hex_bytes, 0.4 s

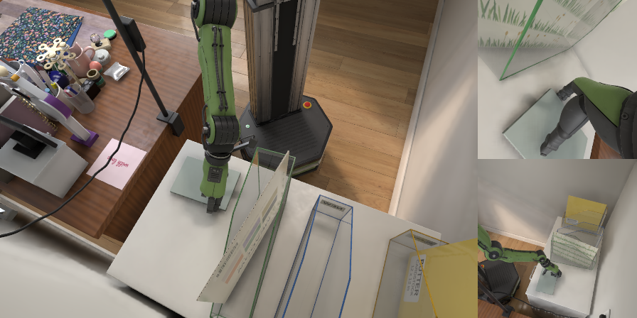R -127 766 295, -23 96 18, -15 15 -98, 96, tips 15 -11 123, 23 103 125, 7 104 126, -10 40 66. Camera 794, -7 89 45, 100 8 0

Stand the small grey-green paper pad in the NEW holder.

8C75A07A69065C44480008008008007FE8147EF800800800800800800
